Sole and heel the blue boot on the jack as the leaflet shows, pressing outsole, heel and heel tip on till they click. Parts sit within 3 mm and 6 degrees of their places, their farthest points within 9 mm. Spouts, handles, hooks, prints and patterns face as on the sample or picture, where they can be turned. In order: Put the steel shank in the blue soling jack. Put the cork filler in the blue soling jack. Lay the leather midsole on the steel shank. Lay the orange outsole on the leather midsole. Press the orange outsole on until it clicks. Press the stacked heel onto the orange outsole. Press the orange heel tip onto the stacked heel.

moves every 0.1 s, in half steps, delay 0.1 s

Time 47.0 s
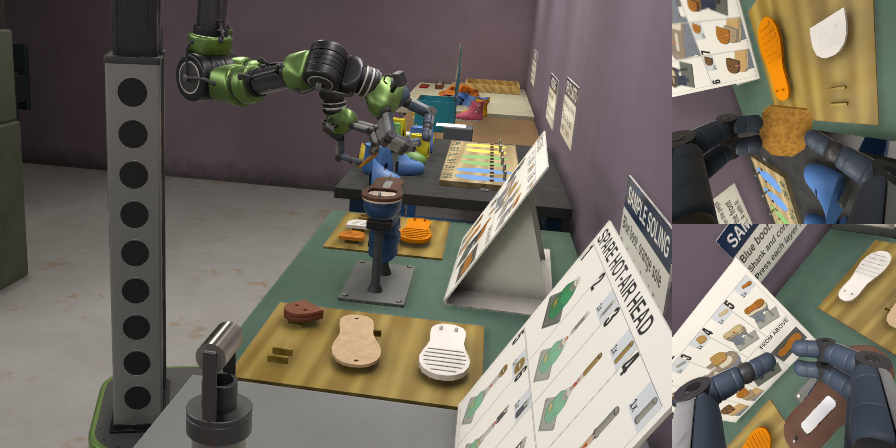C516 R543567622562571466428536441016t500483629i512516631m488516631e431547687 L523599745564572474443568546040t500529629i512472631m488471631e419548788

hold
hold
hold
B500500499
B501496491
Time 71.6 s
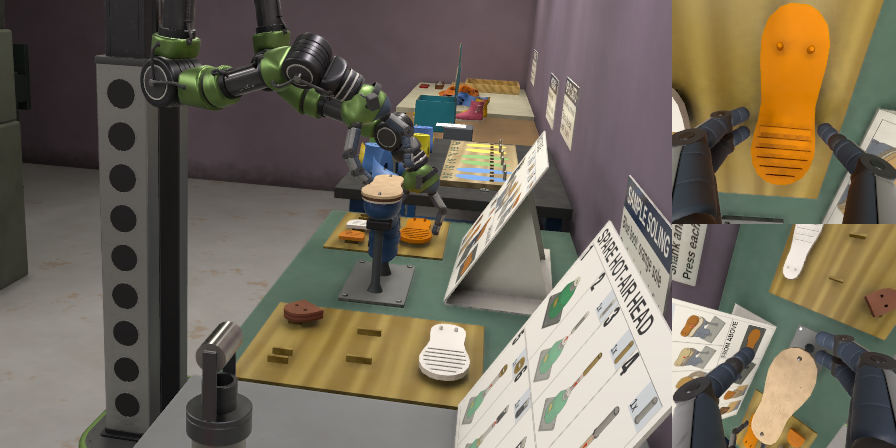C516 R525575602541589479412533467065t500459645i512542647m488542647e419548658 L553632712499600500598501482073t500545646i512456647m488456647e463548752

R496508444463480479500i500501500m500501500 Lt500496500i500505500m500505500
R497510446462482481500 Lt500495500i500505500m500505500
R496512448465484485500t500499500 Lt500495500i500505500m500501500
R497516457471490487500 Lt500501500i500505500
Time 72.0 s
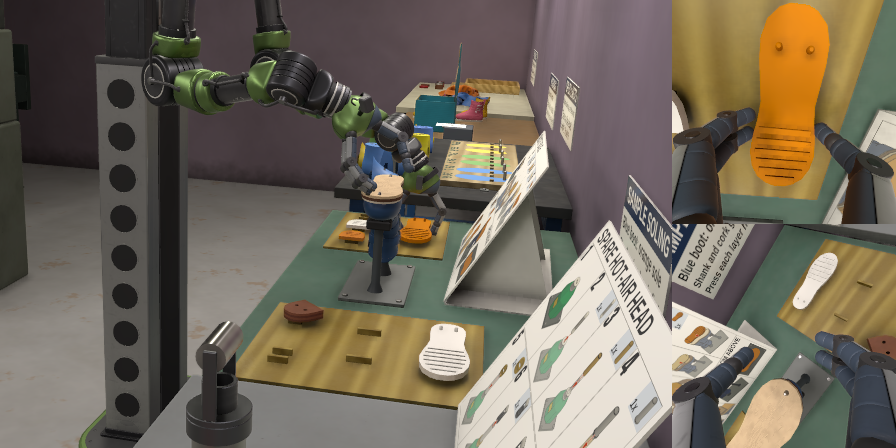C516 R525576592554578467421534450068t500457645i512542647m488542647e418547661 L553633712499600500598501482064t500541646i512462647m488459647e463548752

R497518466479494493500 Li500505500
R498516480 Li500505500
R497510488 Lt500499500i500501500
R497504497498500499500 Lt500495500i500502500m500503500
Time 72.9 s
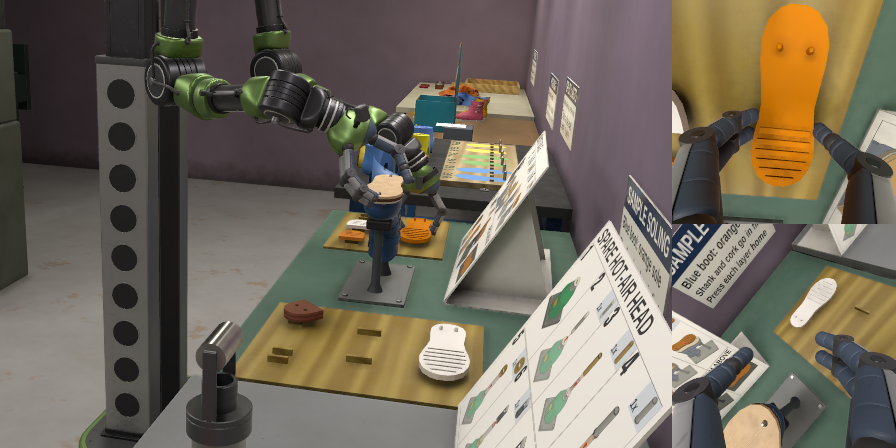C516 R525580586559571460424531443068t500457645i512542647m488542647e420547661 L553633712499600500598501482059t500540646i512466647m488461647e463548752

R482510496494496504500 L498476499
R474514495490490509500 L498460499
R472514494483484514500 L496448498
R472514494477476518500 L495430496499500497500
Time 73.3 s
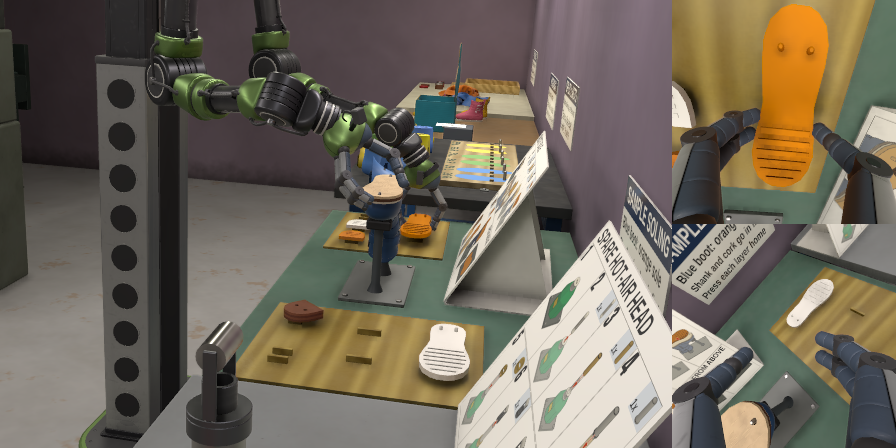C516 R522581585558571460425527439068t500457645i512542647m488542647e419547662 L553629712499600501598501482057t500539645i512468647m488462647e462548752

R475514493473472521500 L492418488498498495500
R476514494473468521500 L489410480495496491500
R478512495473468521500 L485410474492494488500
R478512495473468521500 L482414466491494485500
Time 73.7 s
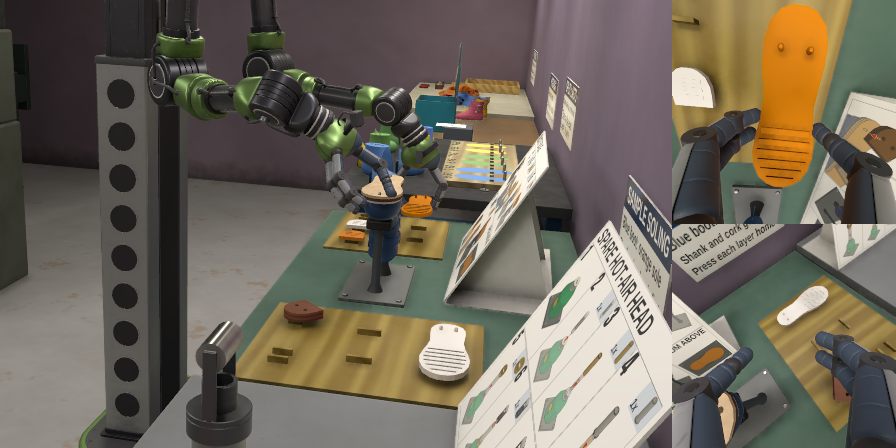C516 R518584584556571458434508425068t500457645i512542647m488542647e420547662 L552615710503600499599497484057t500539645i512468647m488462646e459548754

R478512495473468523500 L481416459489494484500
R477512497473468523500 L478422451489496484500
R477512497473468523500 L476426446488496484500
R478512495473468523500 L472434440488498484500
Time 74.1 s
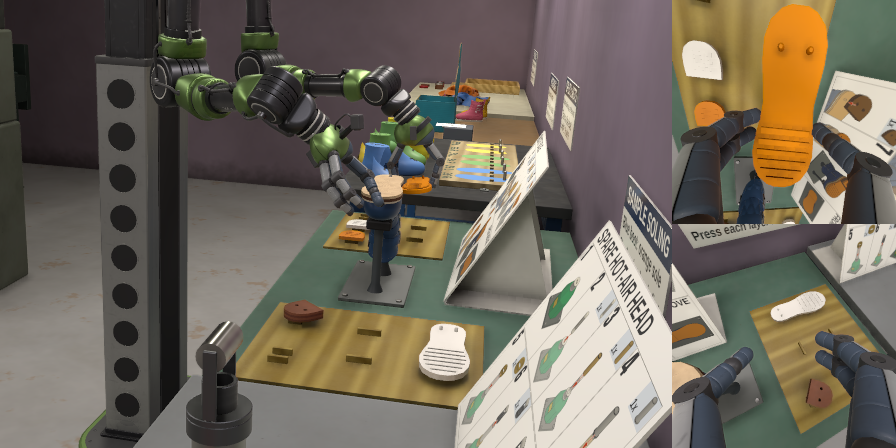C516 R515586583555572457449488415068t500457645i512542647m488542647e422548660 L549602702512599493598487487056t500539645i512468647m488462646e454549756

R478514495473468523500 L471436437487500485500
R480514496471468520500 L471442433489502491500
R479514497471468520500 L470446430490502493500
R479514497471468520500 L469450425492502499500
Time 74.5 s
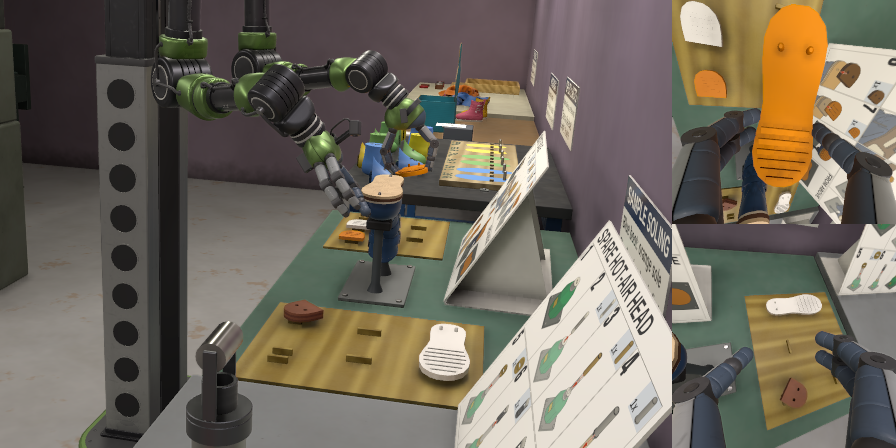C516 R511589582554571456469468410068t500457645i512542647m488542647e423548659 L545591692520597487597479488056t500538645i512468647m488462646e451549758

R480514496473468523500 L468454423
R478514495473468523500 L467458420495502502500
R480512496473468523500 L467462420496502505500
R478514495473470523500 L466464418498502505500
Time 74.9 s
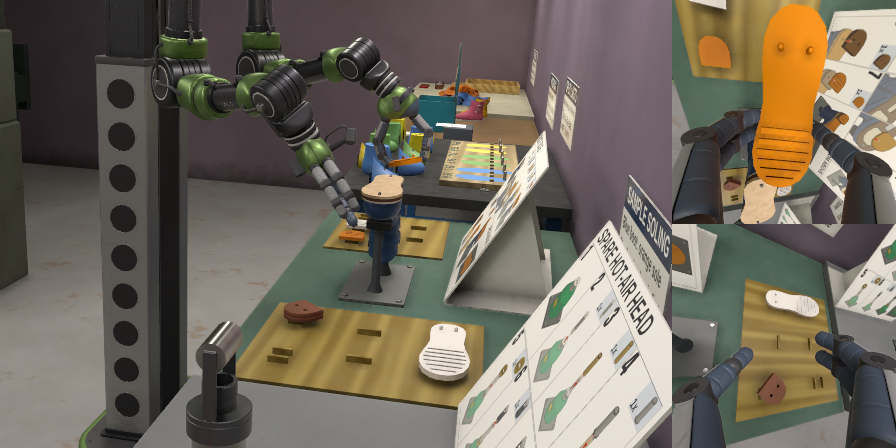C516 R508591581554571454491451413068t500457645i512542647m488542647e423548659 L539584678520597483597478488056t500538645i512468647m488462646e454548754

R479514497473470523500 L466468418500502509500
R479514497473470523500 L467470416504502511500
R479514497472468525500 L467474416508502512500
R480514496474468526500 L465476415511502514500
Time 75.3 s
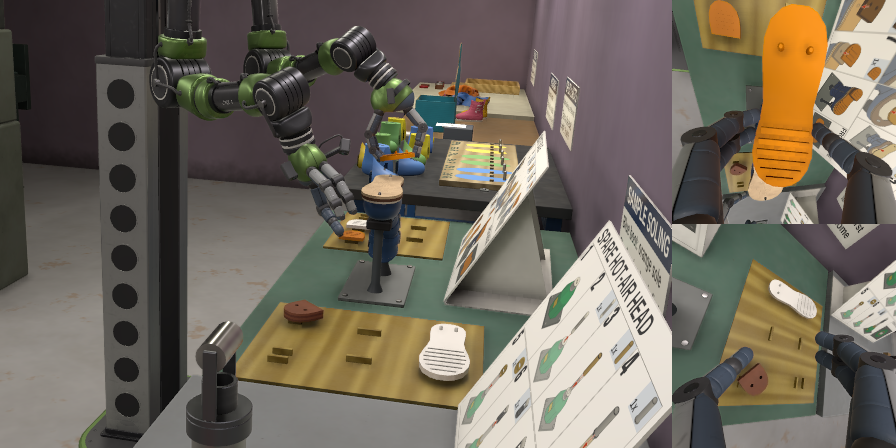C516 R505594580553571453513438422068t500457645i512542647m488542647e422548659 L534579664515598484598483487056t500538645i512468647m488462646e459547746

R480514496474468526500 L466480413513502515500
R480514496474470526500 L466482413513500515500
R479514497474470524500 L466486413513500515500
R479514497474470526500 L464490412514500513500
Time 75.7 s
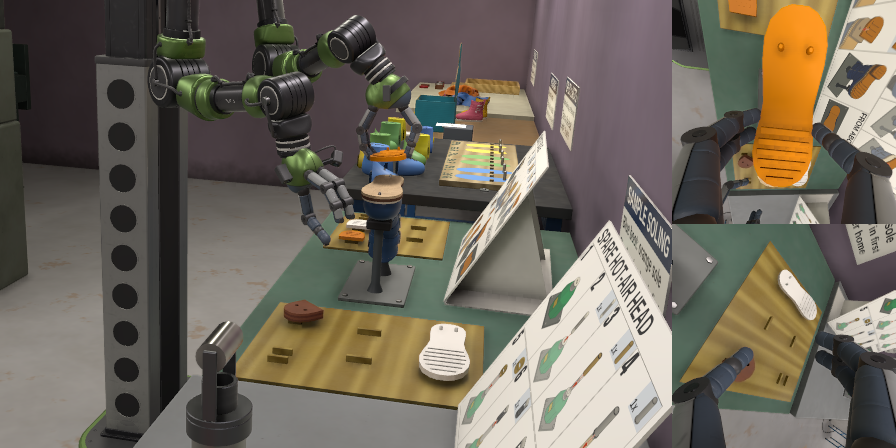C516 R502597579551571451536431437068t500457645i512542647m488542647e421548659 L528576650507599491599492486056t500538645i512468647m488463646e466544732

R479514497475468526500 L464496412514500513500
R481514498475468526500 L465504415511502509500
R481514498475468526500 L468512423508504506500
R481516498477468527500 L475518441
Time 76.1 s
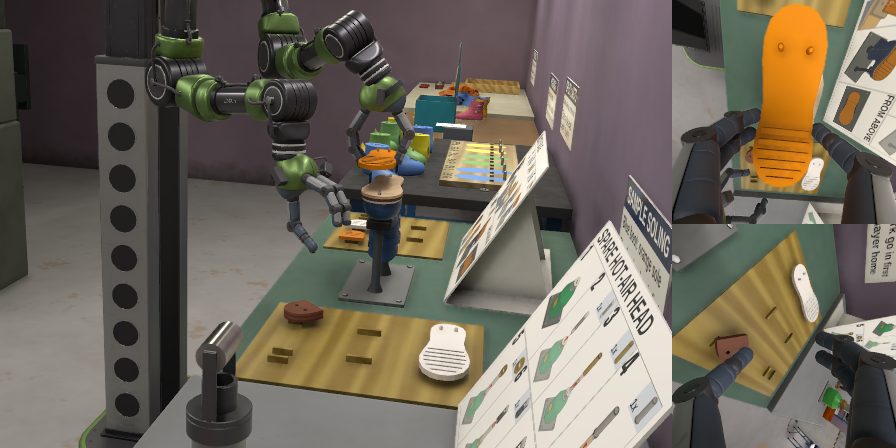C516 R499599578550571451556430456068t500457645i512542647m488542647e420548660 L522576635500600499599500485056t500538645i512468647m488463646e470537717

R481516498477468527500 L482520462502504501500
R481516498479468528500 L491516481
R483514499479468528500 L494508493
R484514497481468529500
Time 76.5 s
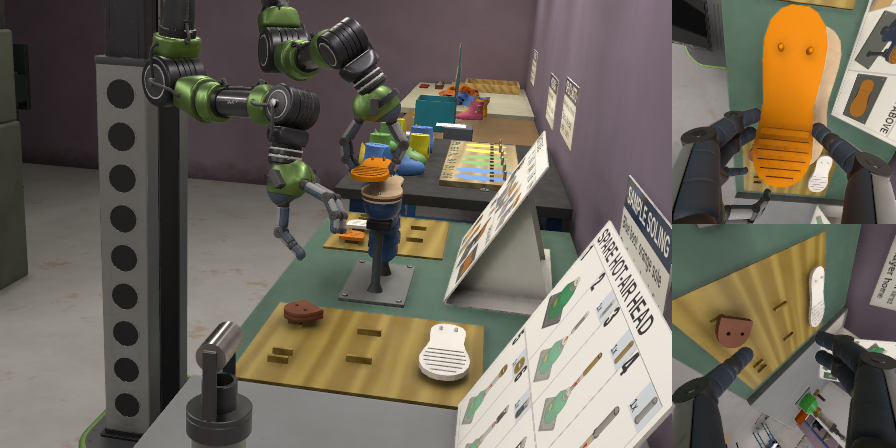C516 R496603578547573451574436477068t500457645i512542647m488542647e419547660 L520580628499600501599501483056t500538645i512468647m488463646e470533710

R484516497481468529500
R484516497483468530500
R484516497483468530500
R484516497483466530500
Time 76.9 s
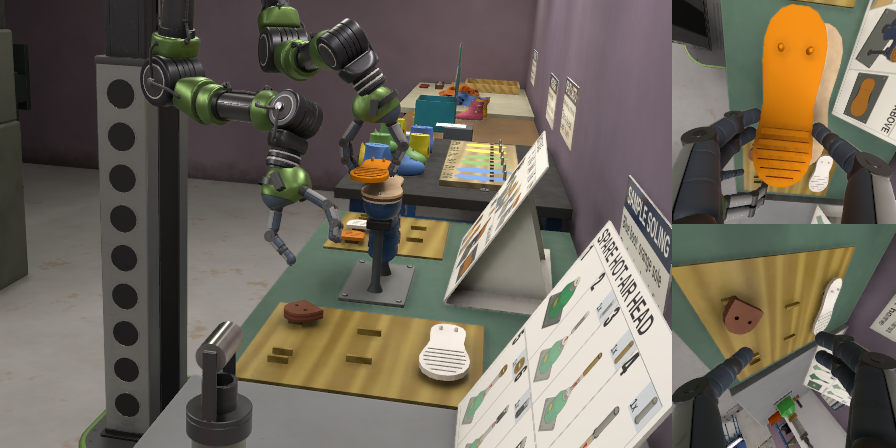C516 R493605577544576452586449498068t500457645i512542647m488542647e418547660 L520580628499600501599501483056t500538645i512468647m488463646e470533710

R484518497483466530500
R486518498485464529500
R486518498485466529500
R486520498485464529500
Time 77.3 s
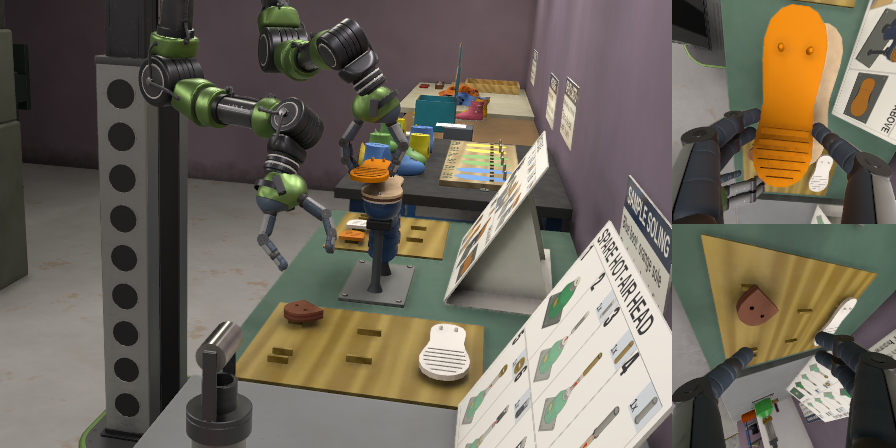C516 R491609576541579453591465520068t500457645i512542647m488542647e417547660 L520580628499600501599501483056t500538645i512468647m488463646e470533710

R487520499486464527500
R487524499489466526500
R489526500490470522500
R489528500492478518500
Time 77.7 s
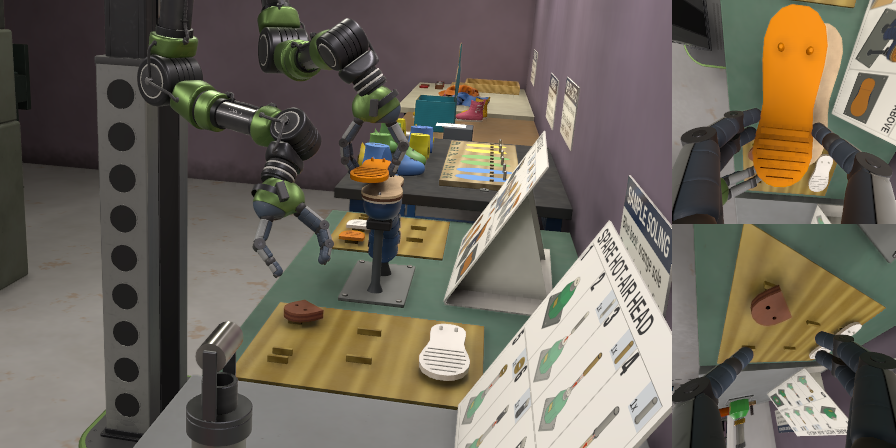C516 R489613576537581456589481541068t500457645i512542647m488542647e417547660 L520580628499600501599501483056t500538645i512468647m488463646e470533710

R493526501495486511500
R495518502498492505500
hold
hold
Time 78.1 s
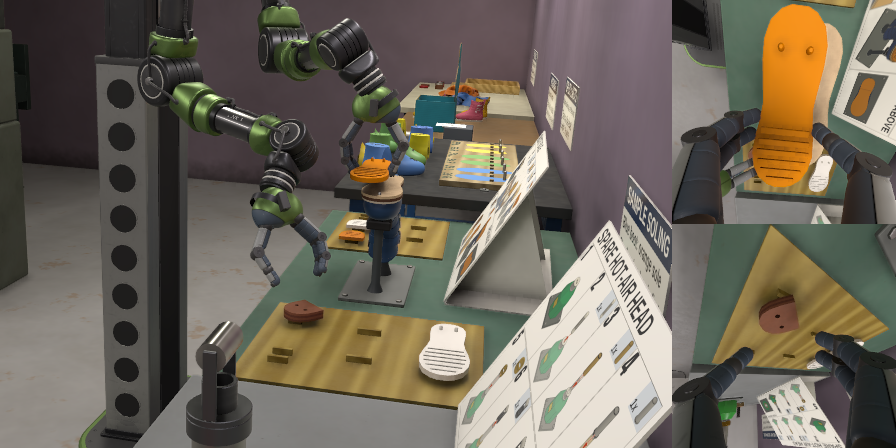C516 R488617576536583457586488549068t500457645i512542647m488542647e417547660 L520580628499600501599501483056t500538645i512468647m488463646e470533710

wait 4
R499496502 L498498504
hold
hold
hold
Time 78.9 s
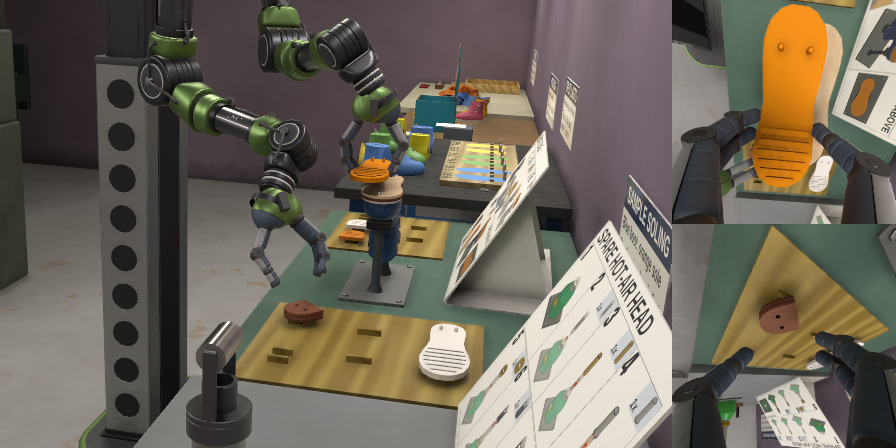C516 R488617576536583457586488549068t500457645i512542647m488542647e417547660 L520580628499600501599501483056t500538645i512468647m488463646e470533710

L508500501
L520504500
L529508498502500501500
L534512497
L527512499
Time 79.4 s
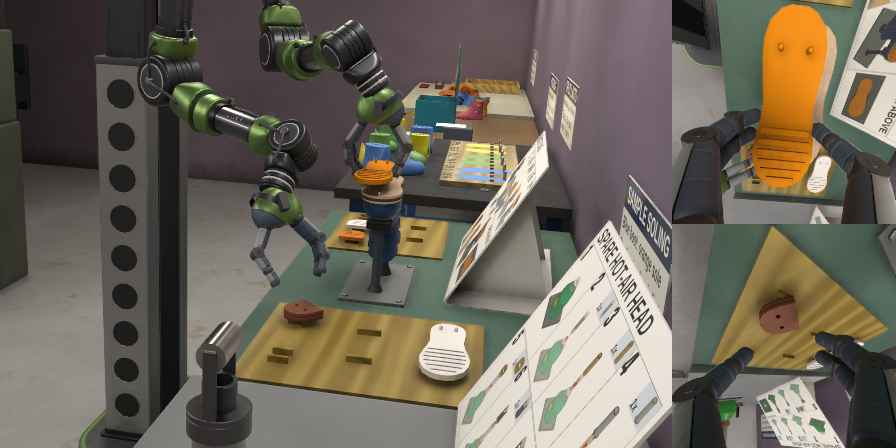C516 R488617576536583457586488549068t500457645i512542647m488542647e417547660 L522581628499600501599501483056t500538645i512468647m488463646e472532709

L517512501
L506510501500500500500
L501510503
L499508502
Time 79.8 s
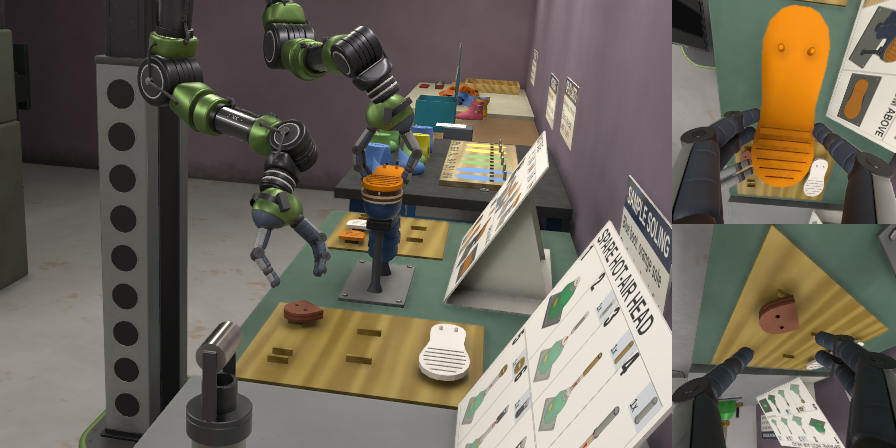C516 R488617576536583457586488549068t500457645i512542647m488542647e417547660 L526583627499600502599502483058t500540645i512467647m488462646e474531708

L498508504
hold
hold
hold
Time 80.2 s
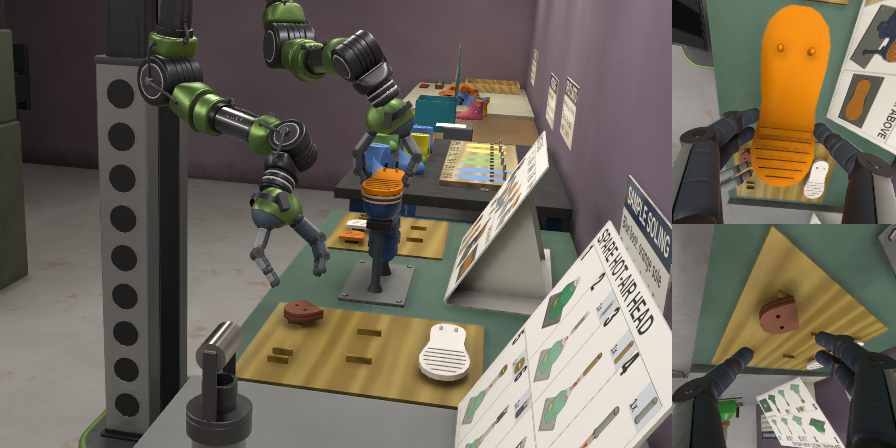C516 R488617576536583457586488549068t500457645i512542647m488542647e417547660 L526585627499600502599502483059t500540645i512467647m488461647e474531708

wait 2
L497498501t500496500i500504500m500503500
Lt500499500i500501500m500501500
Lt500501500i500499500m500499500
Lt500502500i500497500m500497500
Lt500504500i500496500m500496500
Lt500504500i500492500m500496500
Lm500498500
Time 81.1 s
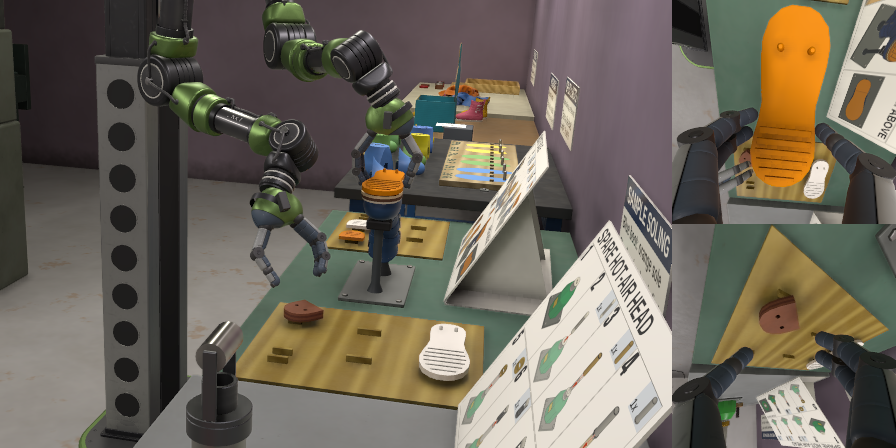C516 R488617576536583457586488549068t500457645i512542647m488542647e417547660 L526585627499600502599502483067t500544646i512463647m488457647e474531708

Lt500500499
L498496504t500499500
L498492504
L498486504
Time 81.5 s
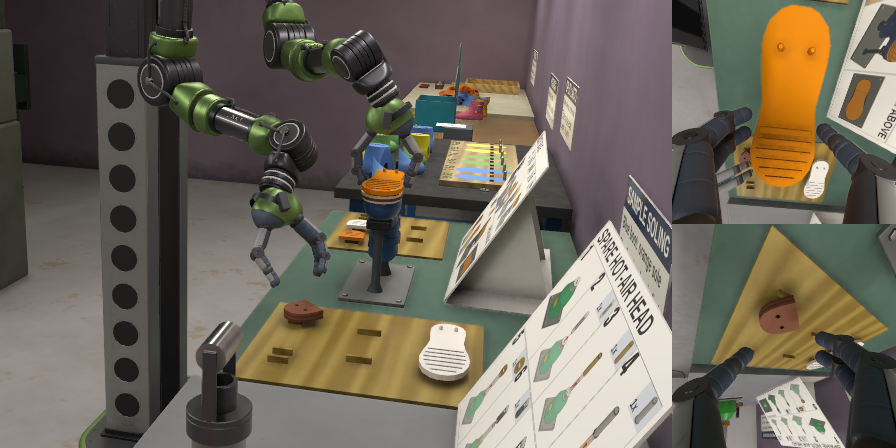C516 R488617576536583457586488549068t500457645i512542647m488542647e417547660 L526585627499600502599502483071t500545645i512457647m488456647e474531708

L499480502
L499478502
L499478502
L499482502
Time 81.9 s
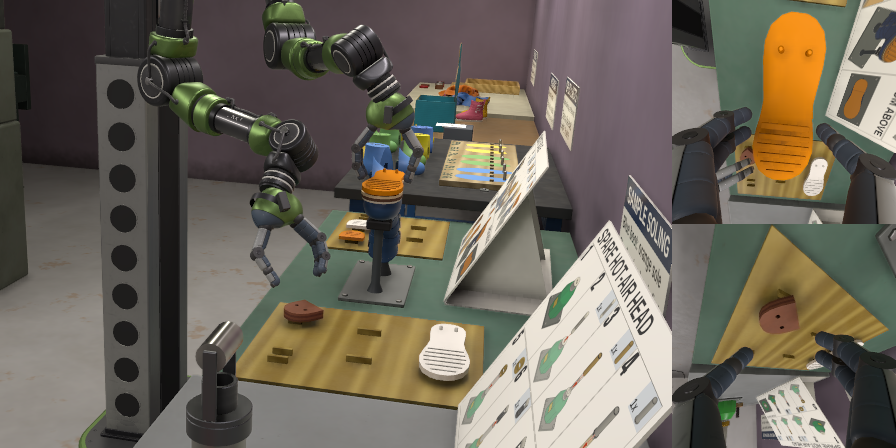C516 R488617576536583457586488549068t500457645i512542647m488542647e417547660 L526582627499600502599502483071t500545646i512457647m488456647e474531708

hold
hold
hold
Lt500497500i500502500m500502500
Lt500489499i500508499m500508499
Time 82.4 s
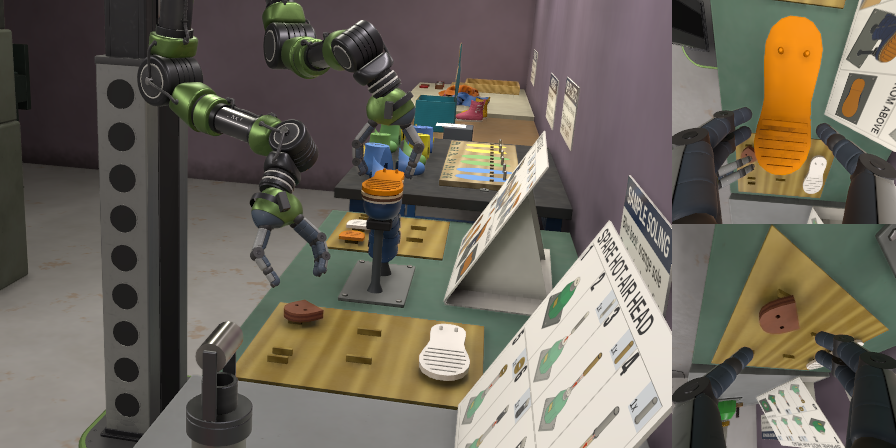C516 R488617576536583457586488549068t500457645i512542647m488542647e417547660 L526581627499600502599502483071t500545646i512457647m488456647e474530707

Lt500496500i500503500m500503500
Lt500501500i500499500
Lt500501500i500501500m500502500
L500500500m500502500
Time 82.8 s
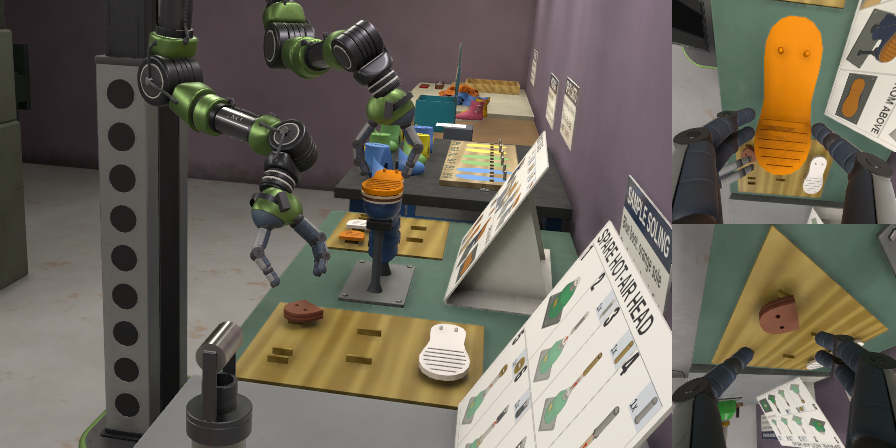C516 R488617576536583457586488549068t500457645i512542647m488542647e417547660 L526581627499600502599502483063t500540645i512460647m488460647e474530707

Lt500491500i500509500m500508500
Lt500488500i500512500m500512500
Lt500488500i500512500m500512500
L499498502t500497500i500503500m500503500
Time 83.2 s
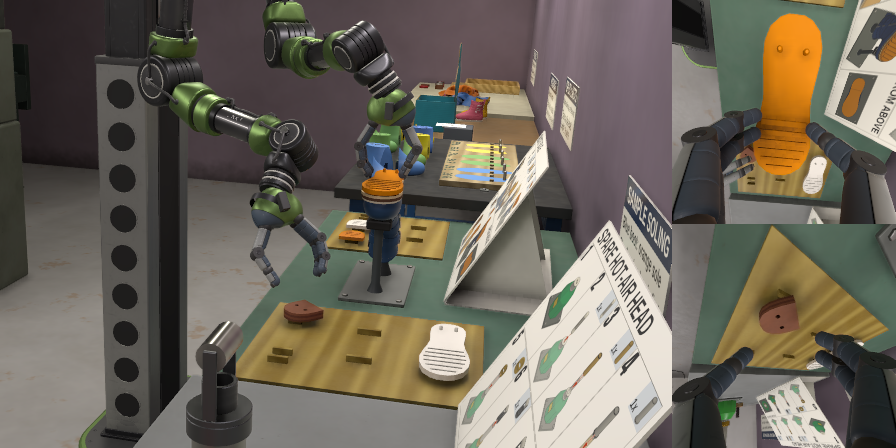C516 R488617576536583457586488549068t500457645i512542647m488542647e417547660 L526581627499600502599502483044t500531645i512470647m488469647e474530707

Lt500489497i500509498m500509498
Lt500497499i500503499m500502499
Lt500489497i500509498m500509498
Lt500503502i500499501m500498501
